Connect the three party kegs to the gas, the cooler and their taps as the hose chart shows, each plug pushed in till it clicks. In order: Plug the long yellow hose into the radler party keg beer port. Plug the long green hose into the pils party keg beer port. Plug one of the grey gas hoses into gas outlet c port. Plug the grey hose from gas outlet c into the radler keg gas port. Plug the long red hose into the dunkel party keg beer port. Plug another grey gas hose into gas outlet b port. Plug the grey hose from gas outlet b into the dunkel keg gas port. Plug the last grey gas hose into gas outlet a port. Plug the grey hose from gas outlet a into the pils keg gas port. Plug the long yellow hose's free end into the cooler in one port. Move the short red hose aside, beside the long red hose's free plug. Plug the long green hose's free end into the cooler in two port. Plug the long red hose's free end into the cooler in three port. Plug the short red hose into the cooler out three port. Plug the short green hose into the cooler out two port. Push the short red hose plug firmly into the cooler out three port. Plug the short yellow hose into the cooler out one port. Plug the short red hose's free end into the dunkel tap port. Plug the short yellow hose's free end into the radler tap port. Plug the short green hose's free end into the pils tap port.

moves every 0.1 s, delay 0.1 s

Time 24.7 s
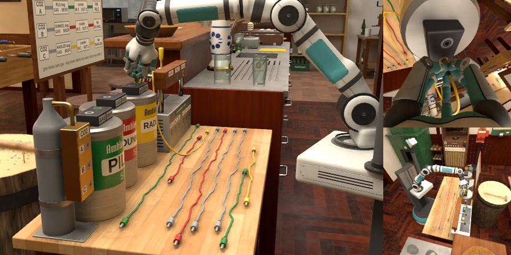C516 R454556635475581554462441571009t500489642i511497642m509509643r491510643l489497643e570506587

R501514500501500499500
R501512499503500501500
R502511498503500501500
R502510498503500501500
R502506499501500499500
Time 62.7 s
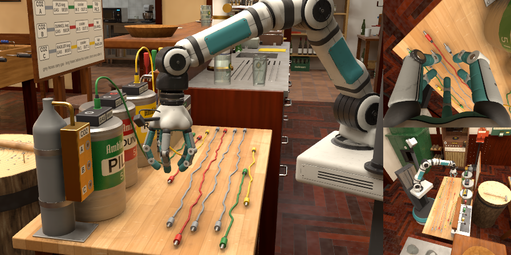C516 R487594513498599489520511597049t500468647i531490647m519526647r481526646l469490647e579502558

hold
hold
hold
hold
R509508498
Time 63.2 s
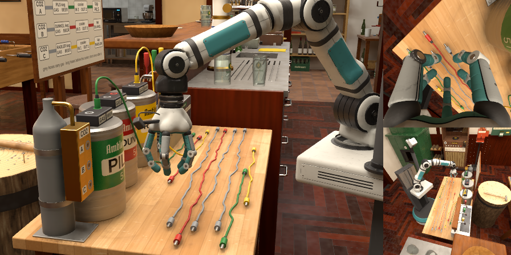C516 R487595513498599489520511597049t500468647i531490647m519526647r481526646l469490647e578502558

R515519497
R507529501
R495535505
R492535506
R494528503
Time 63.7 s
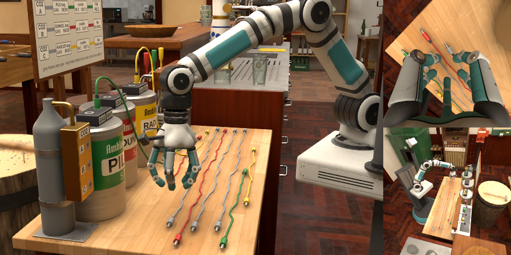C516 R489607513498599489520511597049t500468647i531490647m519526647r481526646l469490647e576504557

R498521501
R500517499
R501512499
R501507499
R501503500
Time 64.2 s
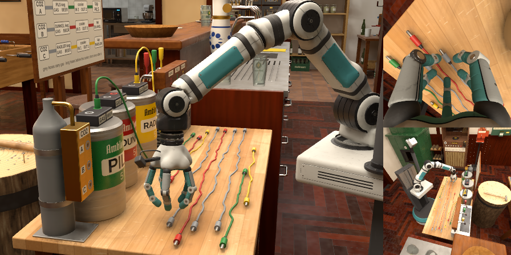C516 R487619514498599489520511597049t500468647i531490647m519526647r481526646l469490647e571508555

hold
hold
hold
R501508500
R501517499
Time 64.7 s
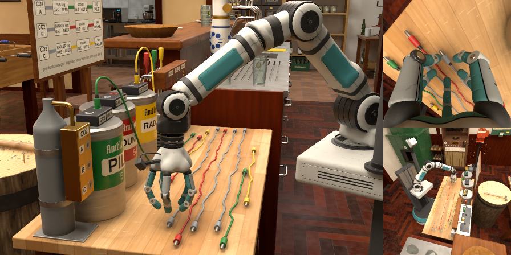C516 R487620513498599489520511597049t500468647i531490647m519526647r481526646l469490647e571508555

R501520499
R501515500500500501500
R501510501
R501507500
R501504500
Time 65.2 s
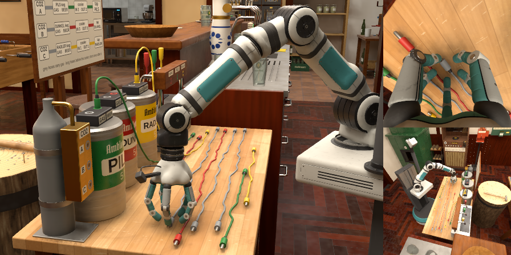C516 R487629513498599489520511597049t500468647i531490647m519526647r481526646l469490647e568511554

Rt500502500i498500500m499498500r501499500l502501500
Rt500505500i495501500m497495500r503496500l505502500
R501501501500500500500t500508500i492502500m495493500r505494500l508503500
R502502501499500500500t500510500i495502500m497495500r506492500l505502500
Rt500506500i495502500m496495500r503496500l505502500
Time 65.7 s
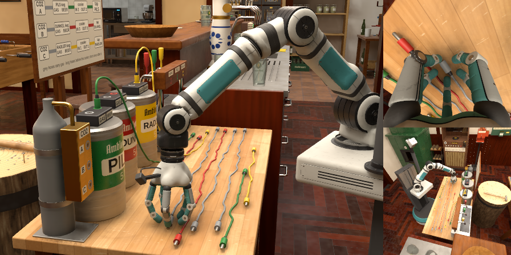C516 R487629513497599488520512597042t500470647i527491647m517523647r483523646l473491647e568512554

R502503503500500500500t500506499i495502500r503496500l505501500
R502504503499500500500t500505498i495501498m497496498r502497499l505501498
Rt500508497i494502497m496494497r504495498l507502497
R502503502499500500500t500507497i495502497m496495497r503495497
R502503502
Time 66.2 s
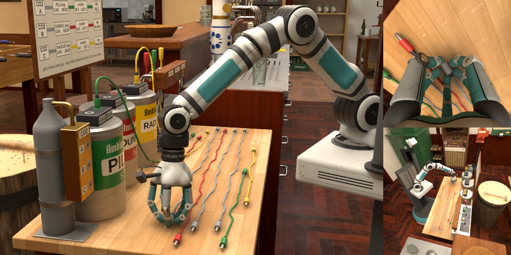C516 R487629513496599485520515597028t500474647i519494645m512516646r488517646l481494645e568511554

hold
Rr502498499
hold
R502503501500499499500t500505499i500500501
R502502502494499500500t500504499i501499501m499499499r501499499l499500500
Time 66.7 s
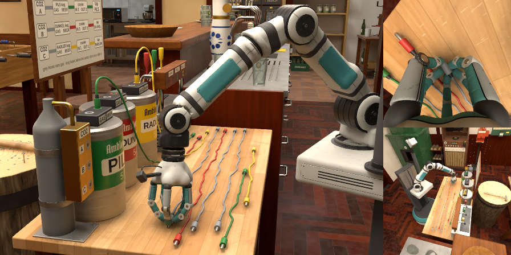C516 R487630513496599484520517597026t500476646i516495644m511515645r488516645l484495644e568511555

R503502504487500502500t500503499i502499501m500499500r501500500l498500501
R503501505484500503500i502499501m499500500
R502499504483500503500m500501500r500501500l498499501
R502499503483500503500i502500501
R502500504482500504500r499501501
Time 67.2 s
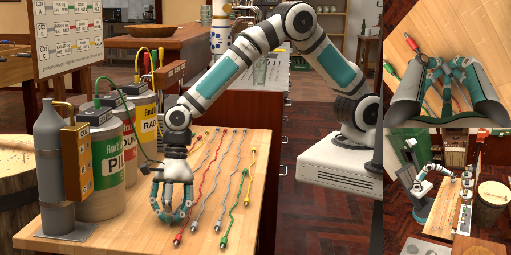C516 R487629514493592462518538590025t500476647i518494645m512515645r489516645l483495645e569509561

R502500504482500504500t500502499m500501501l499500500
R502500504482500504500
R502501503482500504500i501499500
R502501503483500503500r500502501
R501501502489500502500m500502501
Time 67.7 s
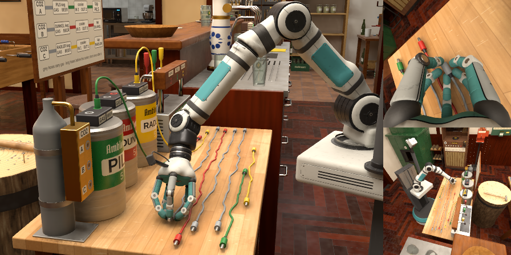C516 R488629515487575435515566573025t500476647i519494646m512515645r488515645l481494645e567509568

R501501500t500502500r499502501
hold
Rm501502501r500503501
Rt500502499i498501499m499500500r501501500l501500500
Rt500506497i491503496m496495497r505496497l508502497
